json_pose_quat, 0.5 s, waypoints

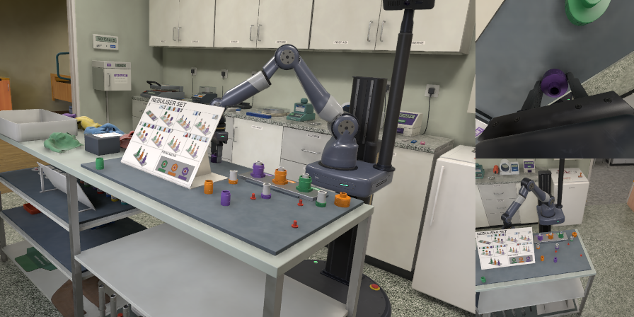R 378 -414 29, 0 0 -100, -39 -92 0, 50. Base. Camera 1493 634 421, -75 -62 -25, -65 76 6
{"arm": {"position": [0.378, -0.414, 0.029], "rotation": [0.000, -0.980, 0.201, 0.000], "gripper": 0.050}, "base": [0.000, 0.000, 0.000]}

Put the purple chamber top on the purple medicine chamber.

{"arm": {"position": [0.379, -0.412, 0.047], "gripper": 0.046}}
